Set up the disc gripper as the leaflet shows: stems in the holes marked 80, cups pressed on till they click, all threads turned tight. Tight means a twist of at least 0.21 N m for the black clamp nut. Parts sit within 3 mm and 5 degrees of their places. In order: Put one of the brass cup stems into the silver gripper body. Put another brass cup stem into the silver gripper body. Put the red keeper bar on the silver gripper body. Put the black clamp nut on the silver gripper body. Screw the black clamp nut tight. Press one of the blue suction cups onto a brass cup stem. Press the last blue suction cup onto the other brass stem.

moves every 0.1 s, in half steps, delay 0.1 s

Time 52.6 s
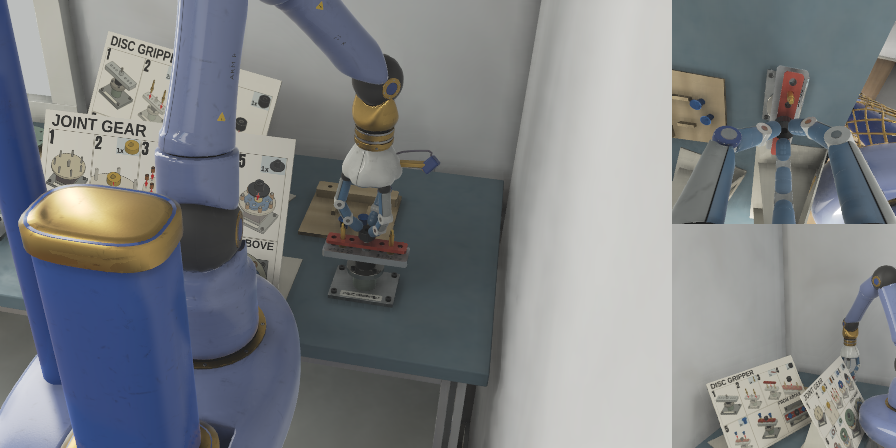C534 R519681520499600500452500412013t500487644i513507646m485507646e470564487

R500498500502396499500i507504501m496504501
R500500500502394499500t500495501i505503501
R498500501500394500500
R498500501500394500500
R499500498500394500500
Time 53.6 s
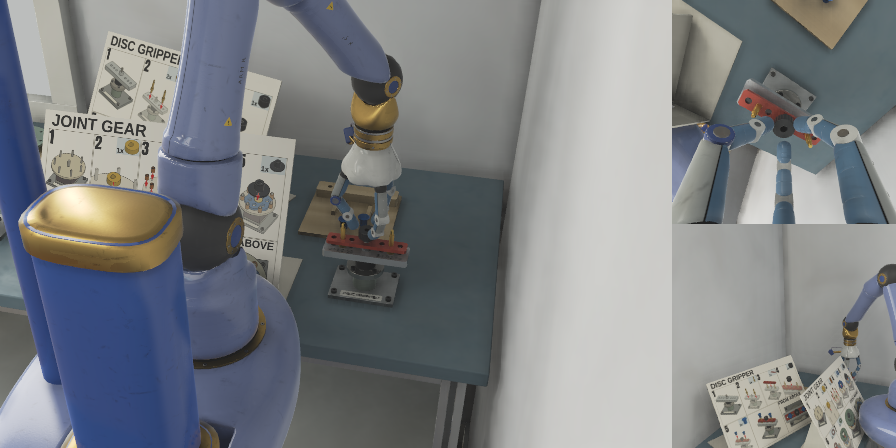C534 R519681520500600500600500493028t500478646i519511646m481511647e474563482

R500500500502394499500
R502500499500396500500
R500500500500394500500
R500500500500394500500
R501498497500394500500
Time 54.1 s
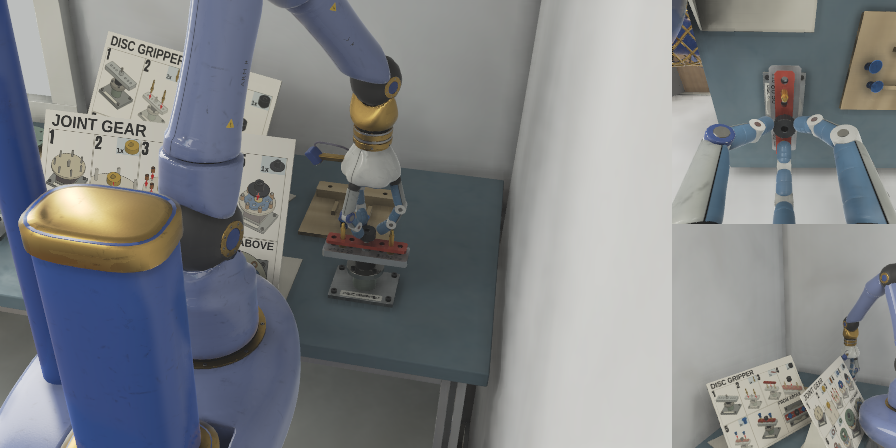C534 R519681520500600501559499581028t500478646i519511646m481511647e475562480

R502498499500394500500
R500500500500394500500
R500502500500396500500
R502500499500396500500
R503500501500394500500
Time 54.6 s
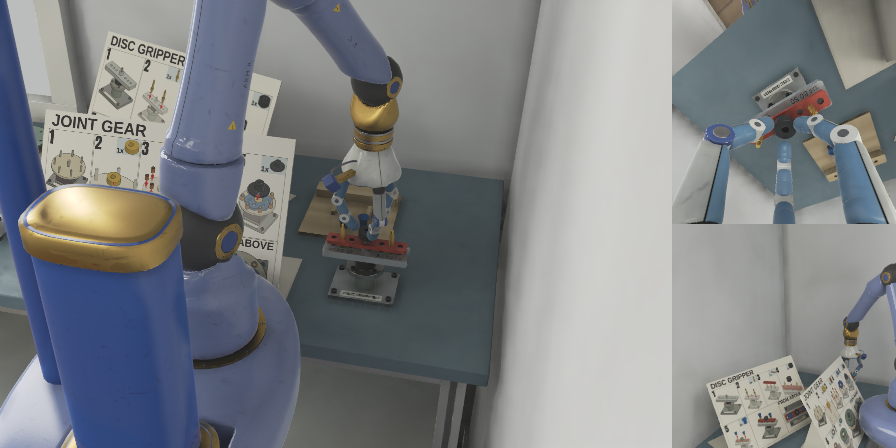C534 R519681519500600500463500593028t500478646i519511646m481511647e477562479

R501500502500394500500
R500500500500394500500
R500498500502394499500
R500498500502394499500
R500500500500394500500
